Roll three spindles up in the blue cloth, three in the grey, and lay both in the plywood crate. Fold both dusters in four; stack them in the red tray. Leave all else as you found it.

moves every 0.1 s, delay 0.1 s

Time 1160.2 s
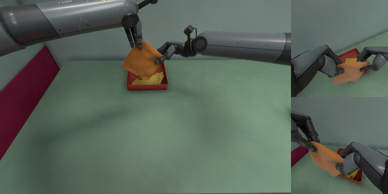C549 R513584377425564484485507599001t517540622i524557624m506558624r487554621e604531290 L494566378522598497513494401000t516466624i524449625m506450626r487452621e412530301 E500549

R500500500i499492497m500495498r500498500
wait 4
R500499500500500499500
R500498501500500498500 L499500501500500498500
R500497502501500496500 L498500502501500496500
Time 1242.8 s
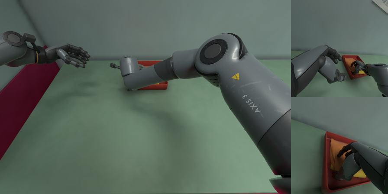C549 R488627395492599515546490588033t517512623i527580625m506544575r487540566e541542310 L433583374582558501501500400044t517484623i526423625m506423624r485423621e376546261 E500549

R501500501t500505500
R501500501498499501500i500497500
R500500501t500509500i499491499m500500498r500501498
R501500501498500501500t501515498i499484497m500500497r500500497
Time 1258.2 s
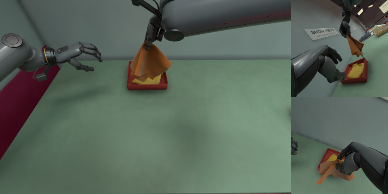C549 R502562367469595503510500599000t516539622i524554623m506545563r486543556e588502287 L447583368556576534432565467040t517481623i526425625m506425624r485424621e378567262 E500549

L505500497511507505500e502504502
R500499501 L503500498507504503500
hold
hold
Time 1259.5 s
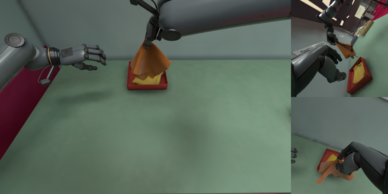C549 R502562368470595505515500599000t516539622i524554623m506545563r486543556e586502288 L451583367553570548419559505040t517481623i526425625m506425624r485424621e381573264 E500549

R500500502500501500500 L506500497512507505500e502502503
R500500502500501500500 L505500498512507505500
R500499502500502500500 L505501498512508506500
L505501497512508506500
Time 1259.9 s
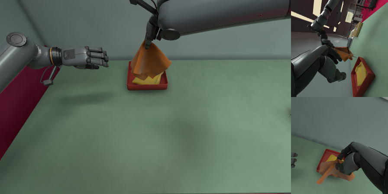C549 R502562369470595505516500599000t516539622i524554623m506545563r486543556e585502288 L454583366553565555416549524040t517481623i526425625m506425624r485424621e382575265 E500549

R500499501500501500500 L505500497512507505500
R500500502500501500500 L505500497512507505500
R500500502500502500500 L505501497512507506500
R500500502 L505501498512507506500
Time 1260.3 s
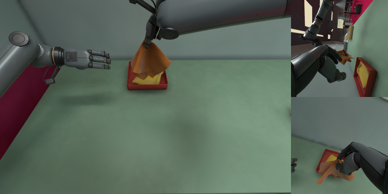C549 R502562370470595506518500598000t516539622i524554623m506545563r486543556e585502289 L456583365555558560416535542040t517481623i526425625m506425624r485424621e383577266 E500549

R500500502500501500500 L505500498512507505500
R500500502500501500500 L506500497512507505500e501500502
R500500502500502500500 L507500497512506505500e500499501
R500499503500503500500 L510501497513504504500e500502499
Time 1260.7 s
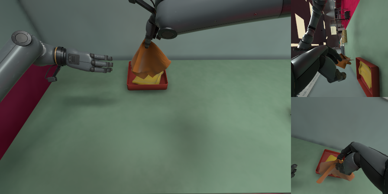C549 R502562371470595506520500598000t516539622i524554623m506545563r486543556e584502289 L458583364557551564419519556040t517481623i526425625m506425624r485424621e384578267 E500549

R500499504500503500500 L513501496513503504500
R500500505500504500500e494497501 L517501496513501503500
R500500506500505500500 L520500496513499501500
R500499506501506500500 L522501495514498500500
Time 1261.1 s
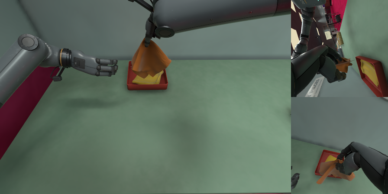C549 R502562373470595507525500597000t516539622i524554623m506545563r486543556e582502290 L464583363557542571421503562040t517481623i526425625m506425624r485425621e384579266 E500549

R500500507501506500500 L523501495514497500500
R500500507500506500500 L524501495514497500500
R500500507500506500500 L524501495514497500500
R500500507500506500500 L522501495513497500500
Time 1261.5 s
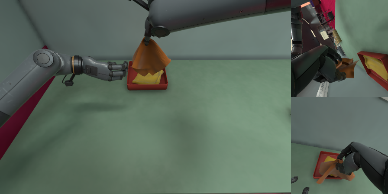C549 R502561376471595511534500594000t516539622i524554623m506545563r486543556e579502291 L474583361554526580419490558040t517481623i526425625m506425624r485425621e385583263 E500549

R500500506500505500500 L519500496511497500500e500501498
R500500504500504500500 L513500497508498500500
R500500502 L507500498505499500500
L504500498
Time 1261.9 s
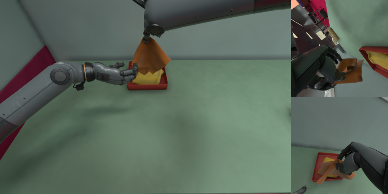C549 R502562379472595513541500591000t516539622i524554623m506545563r486543556e576502293 L482583360551512585417480552040t517481623i526425625m506425624r485425621e385584262 E500549

hold
R500499500
hold
hold
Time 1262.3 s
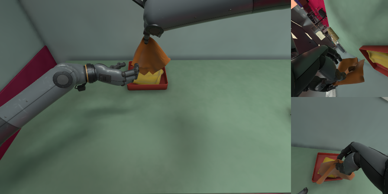C549 R502562379472595513541500591000t516539622i524554623m506545563r486543556e576502293 L483583359550511586417480552040t517481623i526425625m506425624r485425621e385584262 E500549

hold
hold
L500500500
hold
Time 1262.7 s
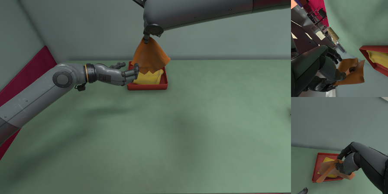C549 R502562379472595513541500591000t516539622i524554623m506545563r486543556e576502293 L483583360550511586417480552040t517481623i526425625m506425624r485425621e385584262 E500549

hold
hold
hold
hold
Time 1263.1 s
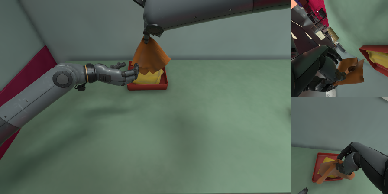C549 R502562379472595513541500591000t516539622i524554623m506545563r486543556e576502293 L483583360550511586417480552040t517481623i526425625m506425624r485425621e385584262 E500549

hold
hold
hold
hold
hold
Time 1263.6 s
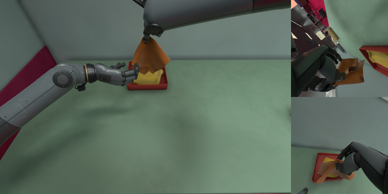C549 R502562379472595513541500591000t516539622i524554623m506545563r486543556e576502293 L483583360550511586417480552040t517481623i526425625m506425624r485425621e385584262 E500549

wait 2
L500500501t500498500i500502500m500502500r500502500
L500500503t500497500m500501500
L501501506500501500500t501491499i500505499m500502500
L502501508500502500500t500499500i500501500m500501500
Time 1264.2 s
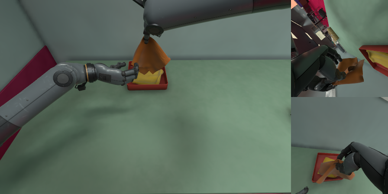C549 R502562379472595513541500591000t516539622i524554623m506545563r486543556e576502293 L483583361551511586417480552036t517479623i526427625m506426624r485426621e386585263 E500549

L503501510t500494499i500504500m500503500
L503500511500501500500t499504501i500498501m500500501
L503501510m500499500
L504501509500501500500t500504501i500498500m500499500
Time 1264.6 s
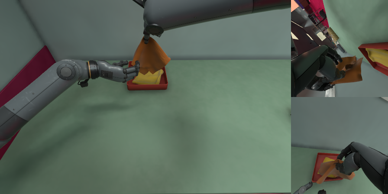C549 R502562379472595513541500591000t516539622i524554623m506545563r486543556e576502293 L484583365552511584418480553032t517477623i526428625m506428625r485426621e388586266 E500549

L505501509
L505500509
L506500508
L506500507
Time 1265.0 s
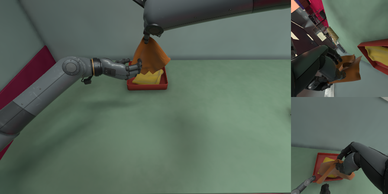C549 R502562379472595513541500591000t516539622i524554623m506545563r486543556e575502293 L487584369553511584418480554035t517479624i526427625m506427625r485426621e391587270 E500549

L506501507
L506501508
L507500508
L506501507
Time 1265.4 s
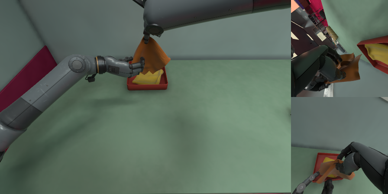C549 R502562379472595513541500591000t516539622i524554623m506545563r486543556e576502293 L489584373553511584418480554035t517479624i526427625m506427625r485426621e394587274 E500549

L506500506
L505500505
L503500504
L502500502
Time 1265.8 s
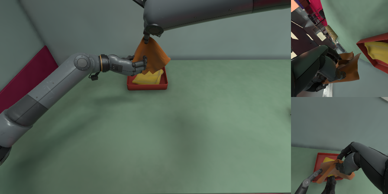C549 R502562379472595513541500591000t516539622i524554623m506545563r486543556e575502293 L492584375553511584418480554035t517479624i526427625m506427625r485426621e396587277 E500549

L501500501
hold
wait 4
L499500498
hold
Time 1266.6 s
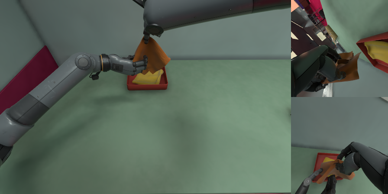C549 R502562379472595513541500591000t516539622i524554623m506545563r486543556e576502293 L492584376553511584418480554035t517479624i526427625m506427625r485426621e397588278 E500549

L499499498
hold
hold
hold
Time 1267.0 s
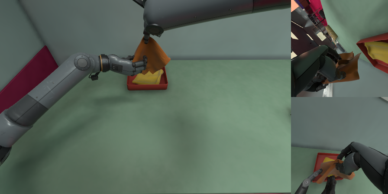C549 R502562379472595513541500591000t516539622i524554623m506545563r486543556e576502293 L492584375553511584418480554035t517479624i526427625m506427625r485426621e396588277 E500549

Lt500494500i500505500m500505500r500505500
hold
Lt500494500i500505500m500505500r500505500
Lt500495500i500505500m500505500r500505500
Lt500496500i500505500m500505500r500505500
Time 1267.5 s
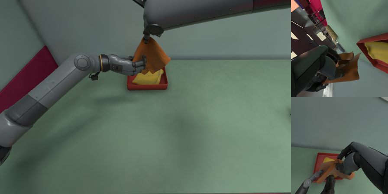C549 R502562379472595513541500591000t516539622i524554623m506545563r486543556e576502293 L492584375553511584418480554024t517473624i525433625m506432625r486432621e396588277 E500549

Lt500495500i500505500m500505500r500505500
L500500500t500495500i500505500m500505500r500505500
Lt500495500i500505500m500505500r500505500
Lt500495500i500505500m500505500r500505500
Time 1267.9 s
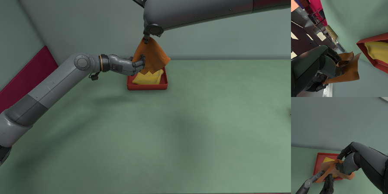C549 R502562379472595513541500591000t516539622i524554623m506545563r486543556e576502293 L492584375553511584418480554012t517467624i525439625m506439625r486438621e396588277 E500549

Lt500495500i499505500m500505500r500505500
Lt500495500i499506500m500505500r500505500
Lt500495500i499506500m500505500r500506500
Lt500494500i499506500m500506500r500506500
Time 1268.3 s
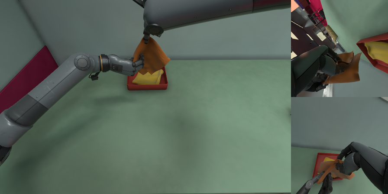C549 R502562379472595513541500591000t516539622i524554623m506545563r486543556e576502293 L492584375553511584418480554001t517462624i524445625m506444625r487445621e396588277 E500549

Lt500493499i499507498m500506499r501506500
Lt500496499m500507499r500505500
Lt501486496i499508498m500505498
Lt502477492i499511496m500507496r500502499
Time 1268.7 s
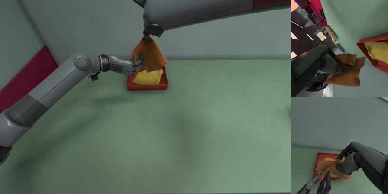C549 R502562379472595513541500591000t516539622i524554623m506545563r486543556e576502293 L492584375553511584418480554000t516464626i524449625m506448626r487451622e396588277 E500549

Lt503471489i499514494m500508495
hold
hold
hold
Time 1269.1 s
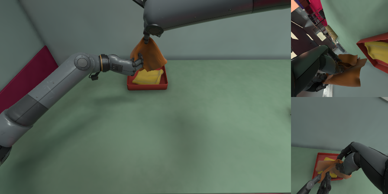C549 R502562379472595513541500591000t516539622i524554623m506545563r486543556e575502293 L492584375553511584418479554000t516462625i524448625m506447626r487452621e396587277 E500549

Lt503473490
hold
hold
hold
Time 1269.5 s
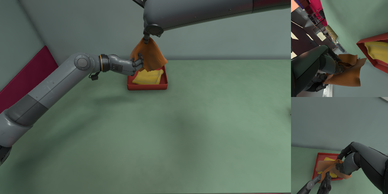C549 R502562379472595513541500591000t516539622i524554623m506545563r486543556e575502293 L492584375553511584418479554000t516461625i524447626m506447626r487451621e396587277 E500549

hold
hold
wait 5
R500499499 L499499499499501501500
R500498499499501500500 L499497497498501501500
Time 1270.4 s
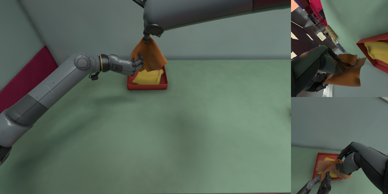C549 R502562379472595513541500591000t516539622i524554623m506545563r486543556e575502293 L492584375553511584419479554000t516461625i524447626m506447626r487451621e396587277 E500549

R499496499498501501500 L498493495496501501500
R498495498496500501500 L496491494494501502500
R499493497496500501500 L495489492492501503500
R498492497496501502500 L496487491491501504500
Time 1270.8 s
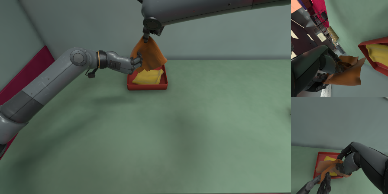C549 R501560378471595509542504591000t516539622i524554623m506545563r486543556e575502293 L490581373554518582420481557000t516461625i524447626m506447626r487451621e395585278 E500549

R498492497495501502500 L496486491490502504500e493480506
R498493497495501501500 L496486491490502503500e495482506
R498493497495501502500 L495487492490502503500
R498492497495501502500 L495487491490502504500
